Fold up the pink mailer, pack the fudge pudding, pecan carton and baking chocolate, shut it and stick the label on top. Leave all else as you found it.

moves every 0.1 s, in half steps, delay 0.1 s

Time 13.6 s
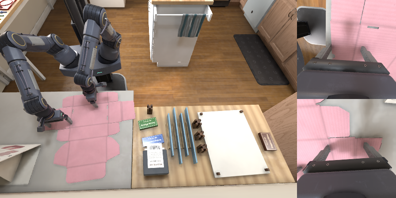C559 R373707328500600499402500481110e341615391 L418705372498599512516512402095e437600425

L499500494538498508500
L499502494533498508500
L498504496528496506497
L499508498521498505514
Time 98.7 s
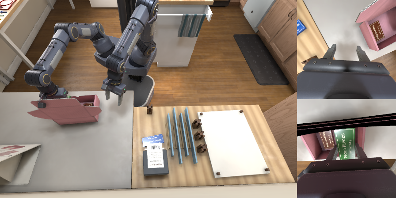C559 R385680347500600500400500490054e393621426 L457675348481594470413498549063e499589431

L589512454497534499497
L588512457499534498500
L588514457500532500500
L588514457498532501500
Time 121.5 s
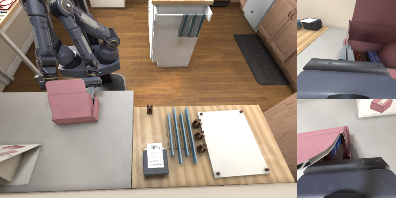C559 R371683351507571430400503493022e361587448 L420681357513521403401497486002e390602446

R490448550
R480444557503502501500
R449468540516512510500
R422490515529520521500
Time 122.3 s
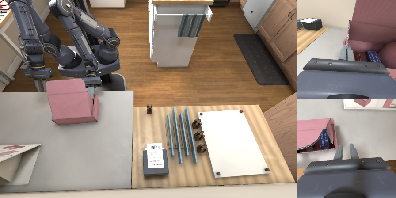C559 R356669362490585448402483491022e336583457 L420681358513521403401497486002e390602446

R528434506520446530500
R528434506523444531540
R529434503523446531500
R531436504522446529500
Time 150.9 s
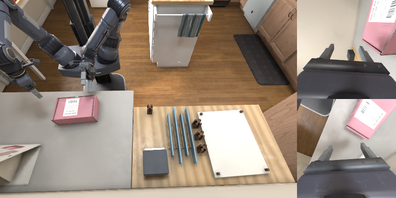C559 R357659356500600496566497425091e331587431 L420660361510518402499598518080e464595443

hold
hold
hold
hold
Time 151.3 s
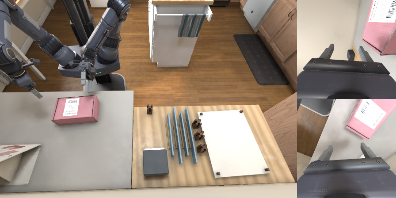C559 R357659356500600496566497425091e331587431 L420660361510518402499598518080e464595443

done
